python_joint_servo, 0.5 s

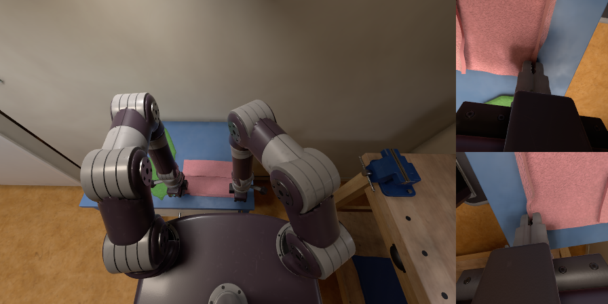R joints -31 41 40 106 -2 -7 -54, 289 -50 815, 0 0 -100, 100 -5 0, 4. L joints 5 39 44 107 -1 -10 -97, 308 212 815, 0 0 -100, -100 5 0, 4. Torso joints 779. Base. Head 0 58. Camera 8 1 1640, 53 0 -85, 0 -100 0
right.servo_j([-0.540, 0.717, 0.702, 1.844, -0.030, -0.119, -0.950])
right.gripper.move(0.004)
left.servo_j([0.095, 0.681, 0.761, 1.873, -0.020, -0.176, -1.695])
left.gripper.move(0.004)
torso.move(0.779)
base.move(0.000, 0.000, 0.000)
head.move(0.000, 1.012)

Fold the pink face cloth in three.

right.servo_j([-0.523, 0.621, 0.666, 1.904, -0.031, -0.046, -0.965])
right.gripper.move(0.005)
left.servo_j([0.093, 0.575, 0.722, 1.944, -0.046, -0.111, -1.668])
left.gripper.move(0.000)
